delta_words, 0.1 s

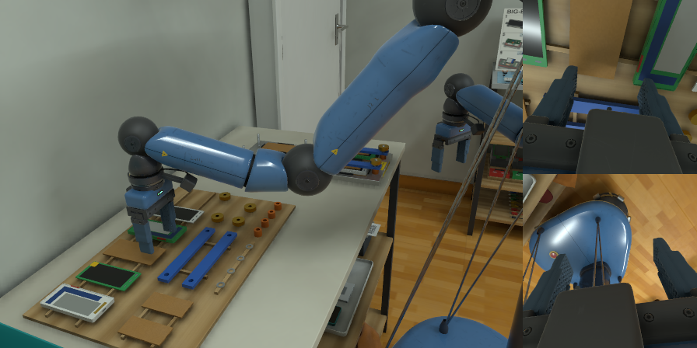R 512 577 1193, 0 100 0, 87 0 50, 94. L -246 514 788, 0 100 0, 40 0 92, 71. Base. Camera 567, -3 44 90, 100 6 0

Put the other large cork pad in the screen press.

R right 0 L left 12 near 18 tipaway 0 B500500500
